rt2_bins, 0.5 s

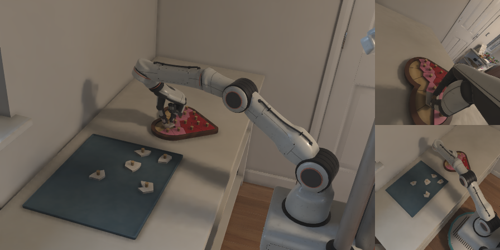R 689 -298 833, 2 -2 -100, -69 -72 0, 2, tips 22 47 177, 23 78 178, 9 63 92, -14 60 81, -31 59 74. Base. Camera 159 1271 1775, 24 -83 -50, -95 -31 7

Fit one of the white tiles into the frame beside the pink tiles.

0 126 128 120 128 128 129 255 128 128 128 128 128 128 128 128 128 128 128 128 128 128 128 128 128 128
